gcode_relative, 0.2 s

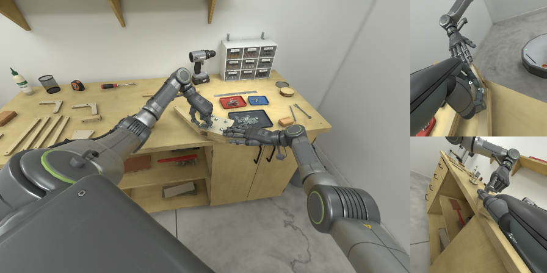R 682 244 910, -4 38 -92, -10 92 39, 27, tips 66 123 89, 30 164 123, 5 172 131, -20 166 123, -47 145 104. L 652 462 962, -1 1 -100, -14 99 1, 6, tips 21 -37 128, 21 -71 129, 8 -53 77, -12 -50 69, -26 -49 62. Camera 123 52 1544, 58 42 -70, 59 -81 0

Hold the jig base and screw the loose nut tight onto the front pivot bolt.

T1 G91 G1 X-0.1 Y0.3 Z0.1 A0.0 B0.0 C0.0 S12.0
T1 M100 (middle) 1.3 -0.9 0.0
T2 G91 G1 X-0.1 Y1.4 Z0.2 A-0.1 B-0.1 C17.1 S8.7
T2 M100 (middle) -1.0 1.0 5.5
T2 M100 (ring) 0.1 1.4 5.0
T2 M100 (little) 0.7 2.9 4.5
